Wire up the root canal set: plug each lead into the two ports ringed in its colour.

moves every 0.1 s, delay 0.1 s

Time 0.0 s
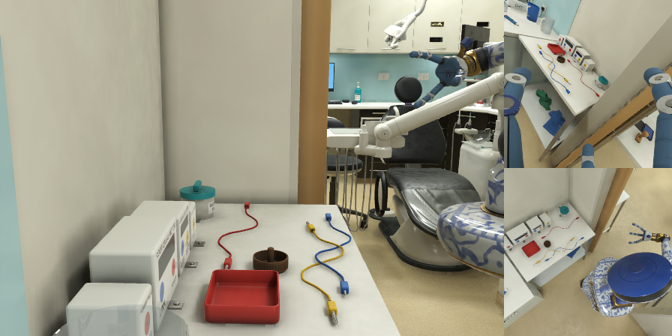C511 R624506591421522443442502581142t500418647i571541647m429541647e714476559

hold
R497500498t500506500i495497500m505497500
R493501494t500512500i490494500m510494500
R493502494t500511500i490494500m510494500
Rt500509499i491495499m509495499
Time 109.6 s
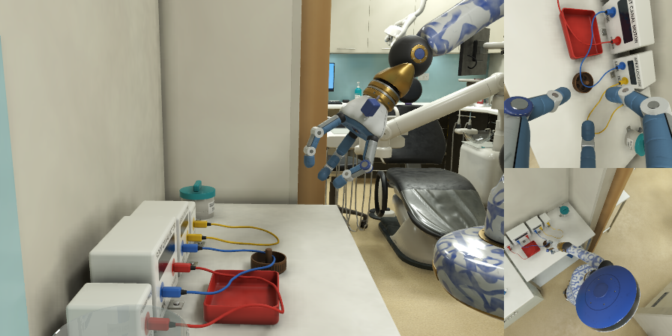C511 R535542461440578482438468571051t500467647i529517647m471517647e644457487

R501500500500500500500
hold
hold
hold
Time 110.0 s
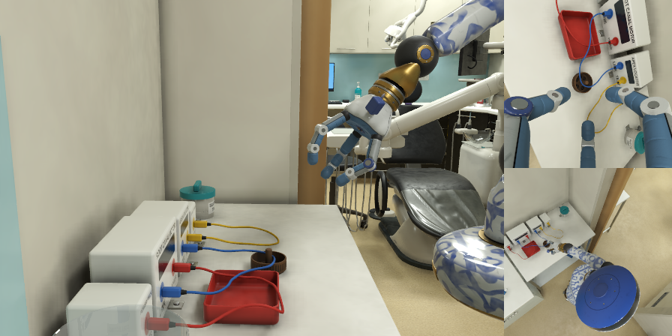C511 R536541461439577482439468572051t500467647i529517647m471517647e646457487

hold
hold
hold
hold
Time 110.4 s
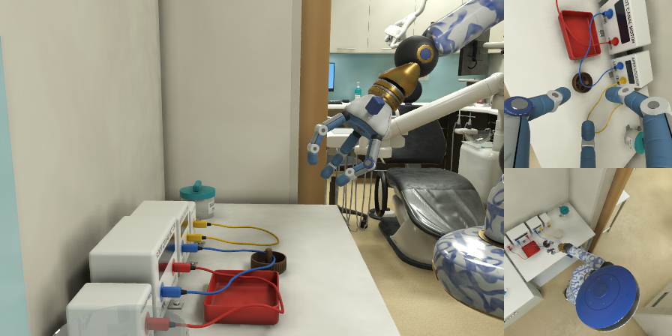C511 R536541461439577482439468572051t500467647i529517647m471517647e646457487

hold
hold
hold
hold
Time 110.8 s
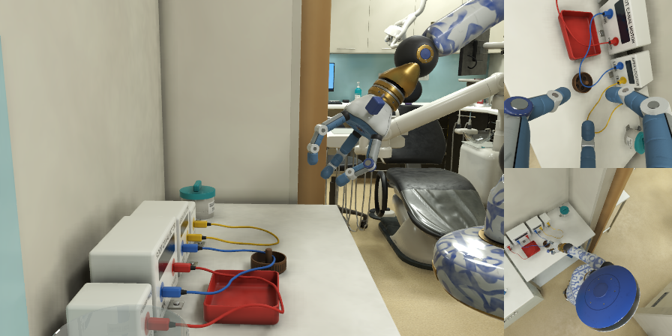C511 R536541461439577482439468572051t500467647i529517647m471517647e646457487

done
